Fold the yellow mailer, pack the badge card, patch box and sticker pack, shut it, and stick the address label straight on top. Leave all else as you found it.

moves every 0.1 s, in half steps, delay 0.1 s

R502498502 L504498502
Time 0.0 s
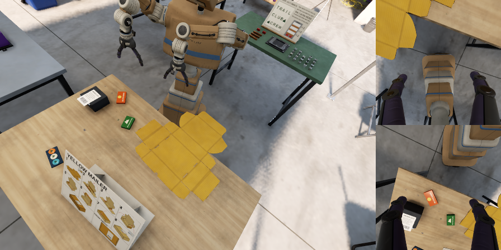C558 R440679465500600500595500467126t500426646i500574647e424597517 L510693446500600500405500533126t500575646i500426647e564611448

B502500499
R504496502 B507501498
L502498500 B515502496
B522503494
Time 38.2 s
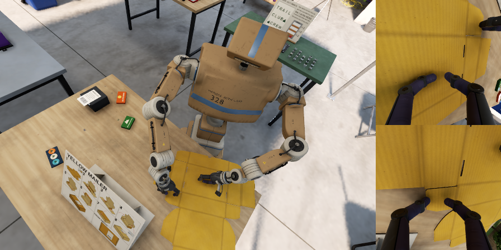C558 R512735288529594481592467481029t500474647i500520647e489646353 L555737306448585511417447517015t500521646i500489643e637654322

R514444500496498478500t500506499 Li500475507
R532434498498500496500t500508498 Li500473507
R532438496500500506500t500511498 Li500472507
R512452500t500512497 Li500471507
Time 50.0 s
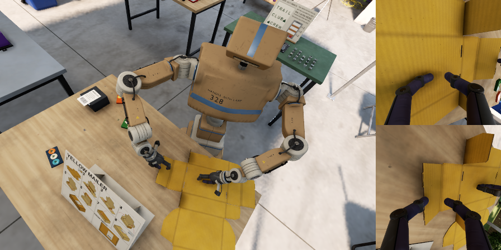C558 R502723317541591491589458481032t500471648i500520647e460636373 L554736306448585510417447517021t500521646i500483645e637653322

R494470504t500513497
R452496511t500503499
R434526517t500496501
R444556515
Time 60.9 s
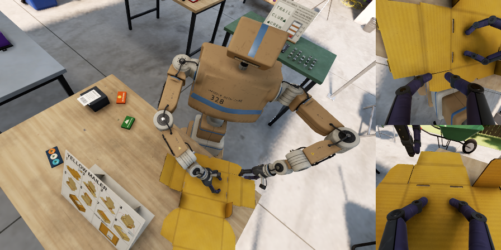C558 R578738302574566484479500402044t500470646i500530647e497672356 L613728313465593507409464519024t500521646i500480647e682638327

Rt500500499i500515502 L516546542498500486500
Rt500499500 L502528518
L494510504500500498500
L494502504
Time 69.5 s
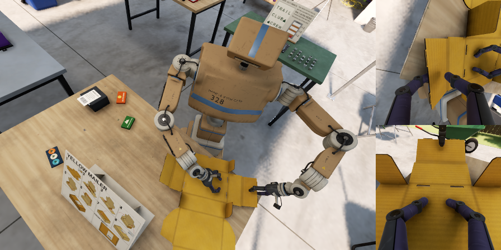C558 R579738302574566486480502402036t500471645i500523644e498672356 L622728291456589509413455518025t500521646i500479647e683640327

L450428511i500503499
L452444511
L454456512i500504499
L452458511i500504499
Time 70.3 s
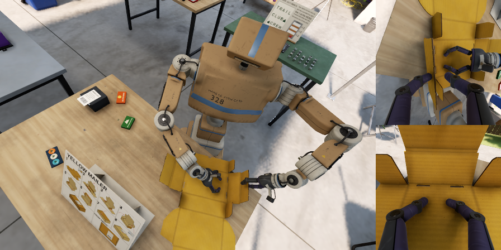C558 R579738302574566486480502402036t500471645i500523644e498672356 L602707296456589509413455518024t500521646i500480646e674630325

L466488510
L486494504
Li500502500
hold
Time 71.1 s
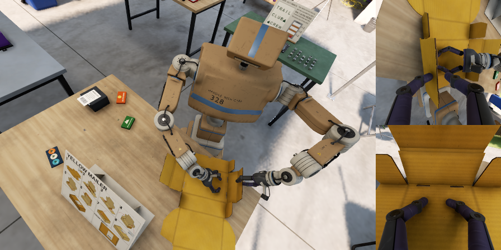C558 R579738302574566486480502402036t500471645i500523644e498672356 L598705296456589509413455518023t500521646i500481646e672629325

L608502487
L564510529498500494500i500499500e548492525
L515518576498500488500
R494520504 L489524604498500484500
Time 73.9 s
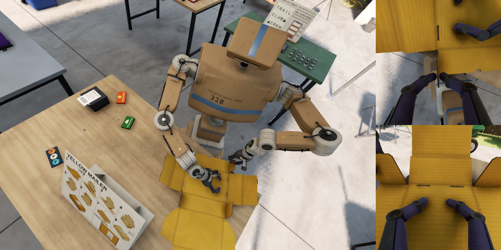C558 R579738302574565486480502402036t500471645i500523644e498672356 L600728330489599502403489520003t500509646i500490647e654632321

Lt500495498i500508497
Lt500486492i500521488
Lt500478486i500533478
Lt500476485i500535476
Lt500476485
L498488492496500500500
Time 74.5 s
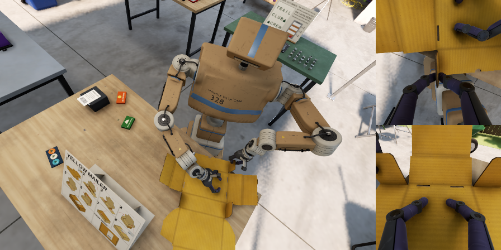C558 R579738302574565486480502402036t500471645i500523644e498672356 L600728330489599502403489520000t500505645i500492646e653632321

L492474472490498502500
L488468454484498504500
L487472444482498504500
L485482438480498504500
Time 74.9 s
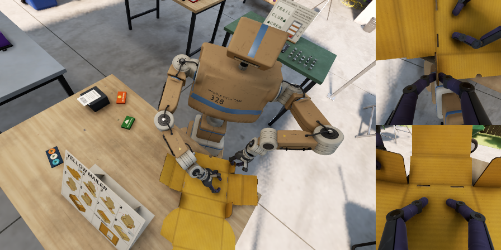C558 R579738302574565485479502402036t500471645i500524644e498672356 L598724326488599497403489520000t500505645i500492646e653630322

L485494436480498504500
L487506436480498504500
L489520440482498504500e486510498
L490520454486498504500e488512498
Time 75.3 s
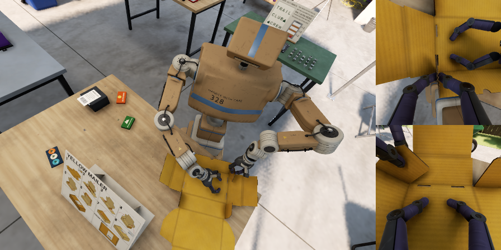C558 R579738301574565485479502402036t500472645i500525644e498672356 L595723313486598484403490521000t500505645i500492646e652629322

L496512476e496512498
L500504490494500502500
hold
hold
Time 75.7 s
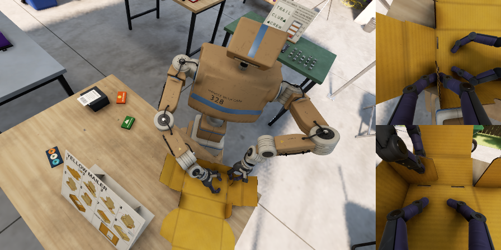C558 R579738301574565485479502402036t500472645i500525644e498672356 L594726307485597479403490521000t500505645i500493646e650631322

hold
L500498500500500500500
hold
hold
hold
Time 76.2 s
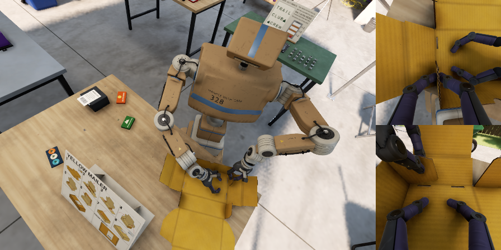C558 R579738301574565485479502402036t500472645i500525644e498672356 L594726307485597479403490521000t500505645i500493646e650631322

Lt500479487i500532480
Lt500490495i500515493
Lt500501500i500500501
Lt500502500i500497500
Lt500504500i500496500
Lt500513499i500488499
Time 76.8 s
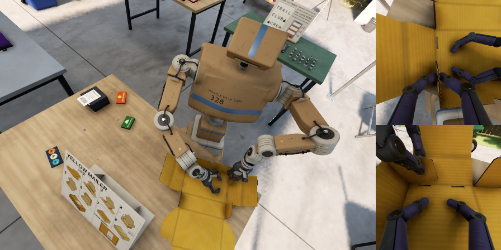C558 R579738301574565485479502402036t500472645i500525644e498672356 L594726307485597478403490521000t500508646i500491647e650631322

Lt500514500i500486500
Lt500509500i500491500
Li500497501
L502498502
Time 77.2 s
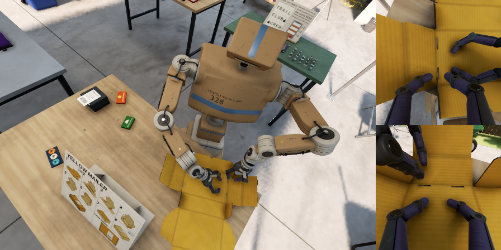C558 R579738301574565485479502402036t500472645i500525644e498672356 L594726307485596478403490521025t500521646i500479646e650631322

Li500501500
L496500470488498504500
L487502426474496506500
L483506398466496508500
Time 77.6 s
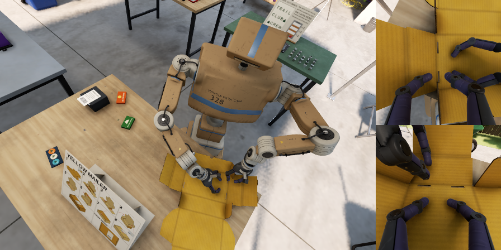C558 R579738301574565485479502402036t500472645i500525644e498672356 L593726302484595473403489521024t500521646i500480646e651631321

L481506394462496508500
L481504400468496508500
L481502408478498506500
L483500412484498504500
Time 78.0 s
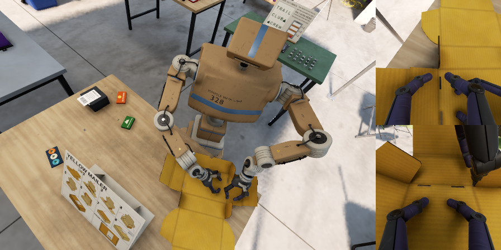C558 R579738301574565485479502402036t500472645i500525644e498672356 L589727281481586453403489520024t500521646i500480646e648636321

L483500414486498504500
L487498440490500502500
L494498472494500502500
hold
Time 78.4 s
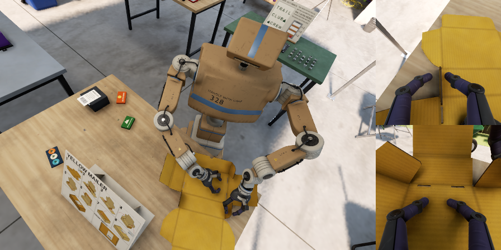C558 R579738301574565485479502402036t500472645i500525644e498672356 L586728266480582446403490520024t500521646i500480646e644640321

hold
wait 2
L500498502
L498498502
hold
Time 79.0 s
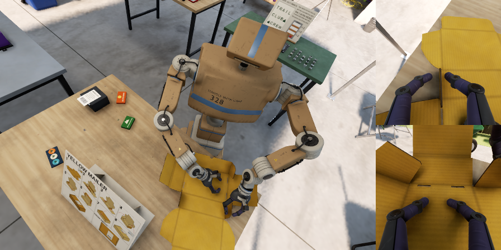C558 R579738301574565485479502402036t500472645i500525644e498672356 L586728265480581446403489520024t500521646i500480646e644641321

hold
Lt500498500i500502500
Lt500496500i500505500
Lt500496500
Lt500496500i500505500
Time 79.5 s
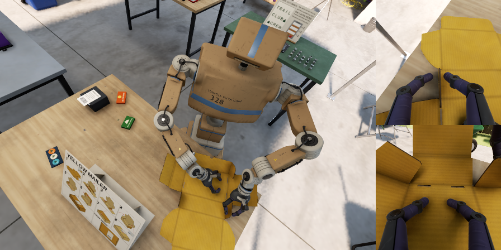C558 R579738301574565485479502402036t500472645i500525644e498672356 L586728265480581446403489520019t500518646i500482646e643641321

Lt500496500i500505500
Lt500496500i500505500
Lt500496500i500505500
Lt500496500i500505500
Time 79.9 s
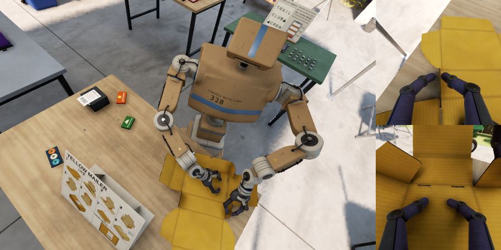C558 R579738301574565485479502402036t500472645i500525644e498672356 L586728265480581446403489520009t500513646i500488646e643641321

Lt500496500i500505500
Lt500496500i500505500
Lt500496500i500505500
Lt500498499i500504498
Lt500488494i500518490
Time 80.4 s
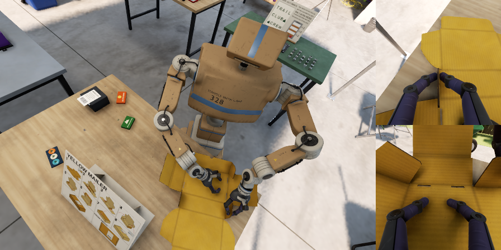C558 R579738301574565485479502402036t500472645i500525644e498672356 L586728265480581446403489520000t500509646i500492647e643641321

L504488516t500479487i500531479
L508474536t500475484i500536474
L511470554e516466502
L511476562
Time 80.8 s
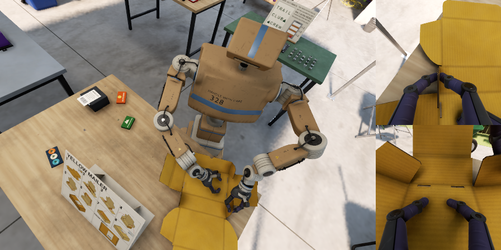C558 R579738301574565485479502402036t500472645i500524644e498672356 L587725269480581445403489520000t500507645i500494646e645639321

L511486568t500476486
L511496568
L513510566
L511520564
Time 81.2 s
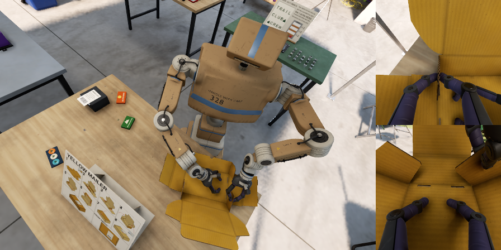C558 R579738301574565485479502402036t500472645i500524644e498672356 L589723282479581445403489520000t500507645i500494646e648634321

L509528552
L508532538
L506524524
L502514512
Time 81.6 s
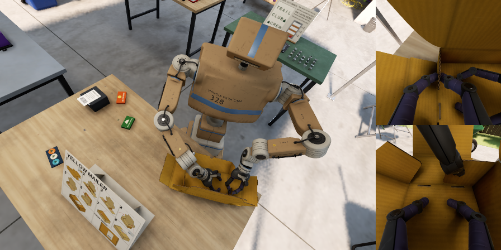C558 R579738301574565485479502402036t500472645i500525644e498672356 L590728290480581445403489520000t500507645i500494646e647637321

hold
hold
hold
R472482510498500506500
R446442515
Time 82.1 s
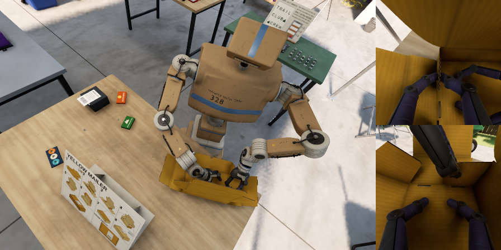C558 R579738301574565485479502402036t500472645i500525644e498672356 L590728291480581445403489520000t500507645i500494646e647638321

R422414523i500503501
R404418539494498500500t500499500i500502501
R399422551492494496500e389462553
R405422557490492494500
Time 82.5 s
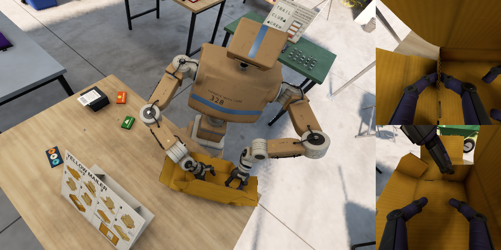C558 R564725306573566483478500402043t500470646i500529646e480667361 L590728291480581445403489520000t500507645i500494645e647637321

R409426565488488492500
R413436575484486490500
R423462595476482484500
R439490607466480478500
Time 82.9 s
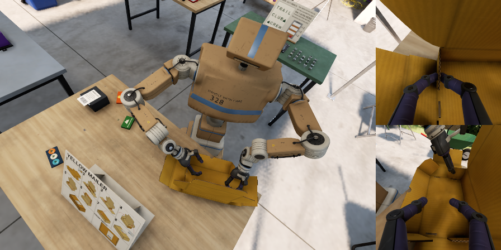C558 R545710319577561482483492402045t500469646i500530646e459661377 L590728291480581445403489520000t500507645i500494645e647637321

R465514588458480468500
R489528556454482462500
R504538524456484458500e506552530
R504540504462488460500
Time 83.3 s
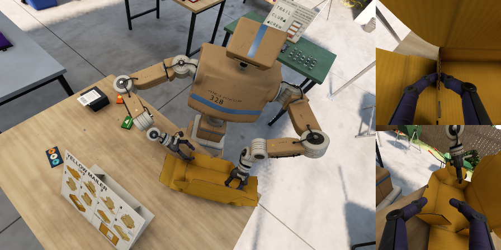C558 R537711335590538479491468406045t500469646i500530646e448666399 L590728291480581445403489520000t500507645i500494645e647637321

R498530482480496472500
R494516466502500484500
R492504456516502492500
R491500452522504496500
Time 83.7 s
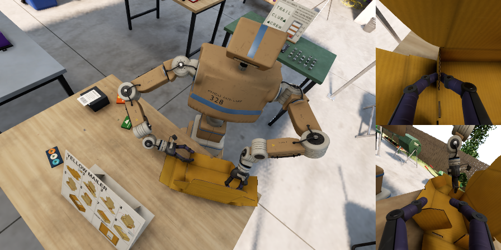C558 R537717332596516479487457410045t500469646i500530646e452675397 L590728291480581445403489520000t500507645i500494645e647637321

R491502452526506496500
R491504452528506494500
R490510454528506494500
R490514456528506496500
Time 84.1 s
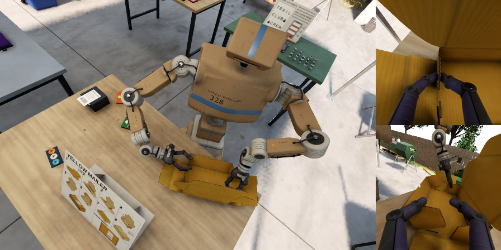C558 R534718322597515479483475405045t500469646i500530646e457677390 L590728291480581445403489520000t500507645i500494645e647637321

R490520458528506496500
R492526460526506496500
R496528468518504496500
R504526482510502498500
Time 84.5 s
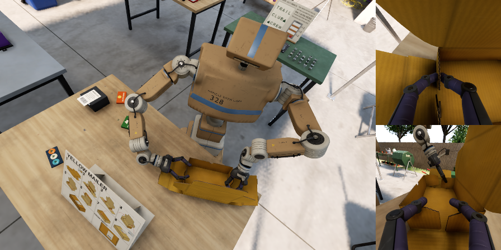C558 R532721313596515479479496402045t500469646i500530646e463678382 L590728291480581445403489520000t500507645i500494645e647637321

R506518494
hold
hold
Ri500503501
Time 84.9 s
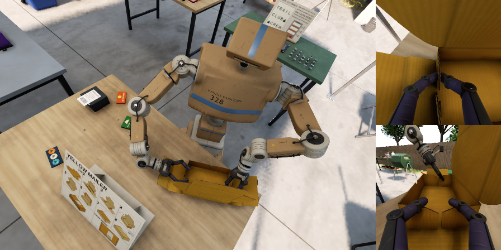C558 R532723310596515478478501402042t500470646i500528646e466679378 L590729291480581445403489520000t500507645i500494645e647638321

Rt500498501
Ri500504501 Lt500481490i500528483
Lt500493497i500510496
Ri500505500 L502500502t500501500i500499500
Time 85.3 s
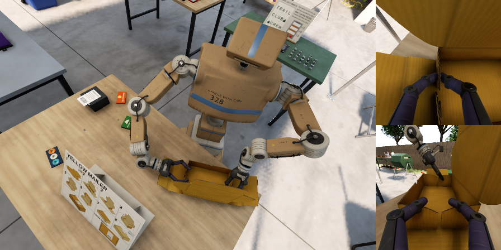C558 R532723310596515478478501402043t500469646i500528647e466679378 L590729291480581445403489520000t500507645i500494645e647638321

Lt500503500i500497500
L502500500t500505500i500495500
Ri500506500 L502498500t500518500i500481500
Ri500506501 L502488500t500523500i500476500
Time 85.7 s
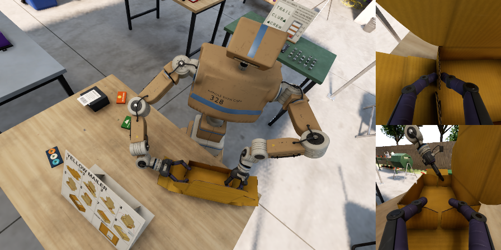C558 R532723310596515478478501402043t500469646i500529646e466679379 L590729291480581445403489520005t500512645i500490646e647638321

L504446498504500500500t500517500i500481500
Rt500499500 L512410494508500502500t500507500i500490500
L550414487516502514500
Ri500505501 L590446483524504526500
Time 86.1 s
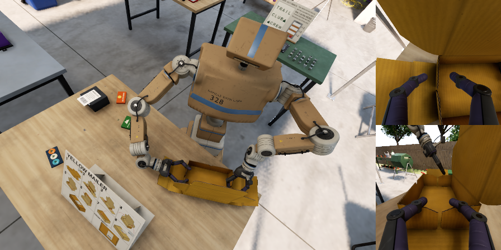C558 R532723310596515478478500402045t500469646i500530646e466679378 L592717290478583448403487520045t500531646i500470646e650631322

Ri500505501 L616470479528506534500
Rt500499500 L622488479530506536500e677530568
L620508479528508530500
L616524481526510522500
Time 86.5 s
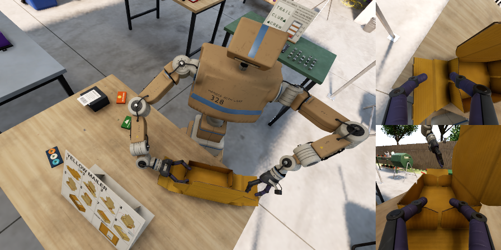C558 R532723310596516478478500402045t500469646i500530647e466679378 L615712287458584466409462518045t500531646i500469646e687632331

L612542483524510512500
L598556485522510502500
L562578489520510486500
L520590494514508478500
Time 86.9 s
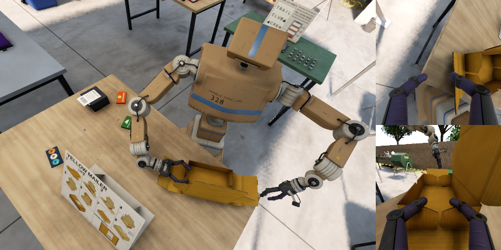C558 R532723310596516478478500402045t500469646i500531647e466679378 L636723283451585484413453517045t500531646i500469646e699639338

Ri500505500 L474556506504502492500
L442506515496496514500
L434466517492492530500
Rt500499500 L442450515490490534500
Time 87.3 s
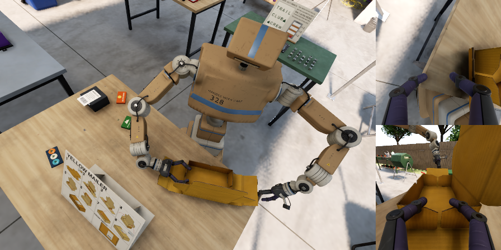C558 R532723310596516479478500402045t500469646i500530647e466679378 L630731285450586487414453517045t500531646i500469646e694643333

L444444515486486534500
L440446515484484530500e530508526
L432454515482484528500t500500501e514512512
L424466515482482524500
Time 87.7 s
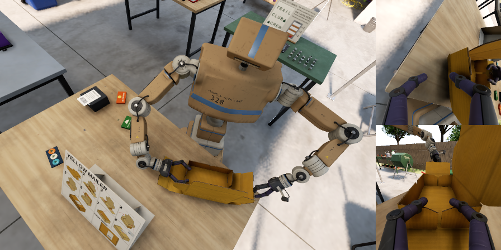C558 R532723310596516479479500402044t500470646i500531646e466679378 L617720287435571472424436515045t500531646i500469646e701646339

L418482517482482514500
Rt500497500 L412496517480482504500t500501500
Ri500505501 L422506515482486498500t500502500
L434512513486488496500
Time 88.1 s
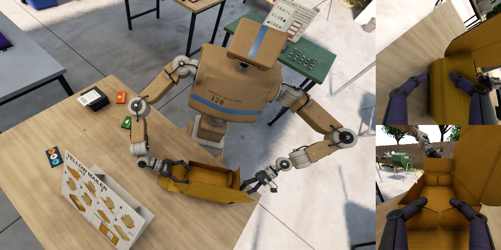C558 R532723310596516479478499402044t500469646i500530646e466679378 L600717289434561456428432514044t500530646i500469646e697650336

L442514509486490492500
L446514507486492488500
Rt500497501 L458514506486494478500t500503501
L472516504484494470500t500503501
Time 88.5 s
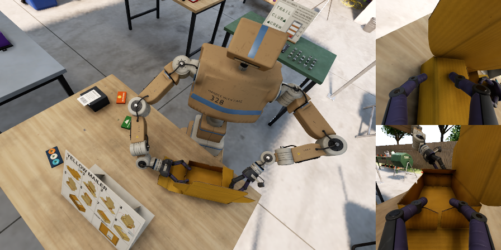C558 R532723310596516478478499402045t500469645i500530647e466679378 L589720290442560446423439515044t500530646i500469646e685654329

L484514502484496466500
L490514500484496464500
L494514498484496462500i500500501
L494516496484496462500t500499499i500501500
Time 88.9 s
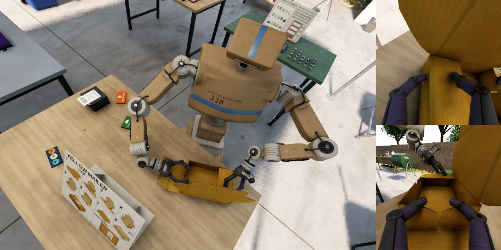C558 R532723310596515478478499402045t500469646i500530647e466679378 L586723290458565437410460518047t500533647i500469646e669652322

L494518496484496462500t500493499i500507499
L496520496484496462500t500493498i500509498
L496526494484496462500t500494499
L496530492484496464500t500495499i500510498
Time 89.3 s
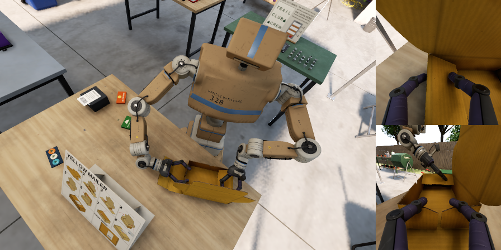C558 R532723310596515478478499402045t500469646i500530647e466679378 L585727290475566429403485520041t500528645i500470646e650653320

L498522496490498476500i500509499
Lt500500501i500507499
Lt500502501i500505500
L502502500t500503501i500504500
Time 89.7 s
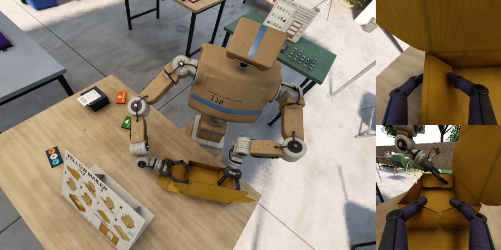C558 R532723310596515478478499402045t500469646i500530647e466679378 L585730289484564425402499520039t500526645i500470646e638657322

L502504500t500500499i500508499
L506512500504500498500t500491498i500520495
L508520498508500496500i500521494
L510522498512500496500t500490498i500522494
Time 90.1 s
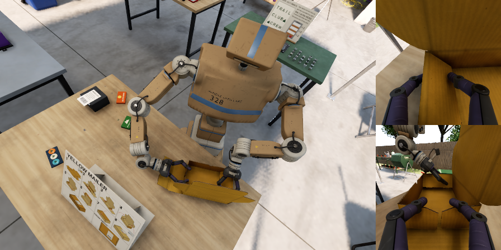C558 R532723310596515478478499402045t500469646i500530647e466679378 L585732288485565426402499520036t500525645i500472646e638657322

L508520500514500496500t500491498i500523494
L508518500516500498500t500492498i500523493
L506516500516500498500t500492498i500523493
L506514500514500498500t500491498i500523492
